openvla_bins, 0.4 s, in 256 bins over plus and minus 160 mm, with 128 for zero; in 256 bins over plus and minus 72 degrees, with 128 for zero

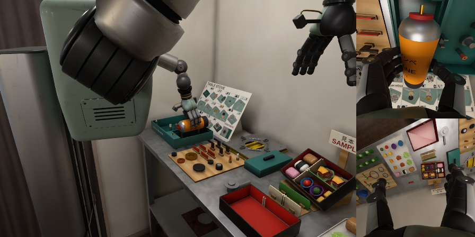R 351 -109 555, 2 94 34, -20 -33 92, 126, tips 0 -75 145, 23 74 147, 0 74 147, -23 74 147. L 75 19 1295, 21 88 43, -46 -30 84, 56, tips 0 39 144, 23 -36 146, 0 -35 146, -23 -34 147. Base. Camera 1432, -3 -94 -34

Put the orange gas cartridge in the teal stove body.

128 128 128 128 128 128 255 128 128 128 128 128 128 128 128 128 128 128 128 129 142 128 127 127 127 84 128 128 128 128 128 128 128 128 128 128 128 128 128 128 128
